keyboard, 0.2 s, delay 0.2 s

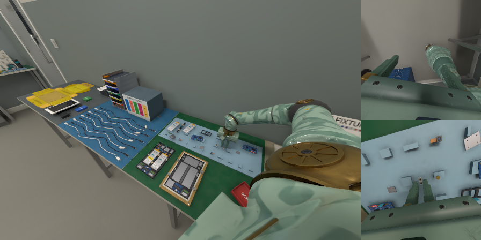R 279 601 498, 0 100 0, -87 0 49, 13. L -480 367 -119, 0 100 0, 79 0 62, 110. Base. Camera 1529, 0 62 78, 100 0 0

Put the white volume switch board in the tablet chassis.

R> f5
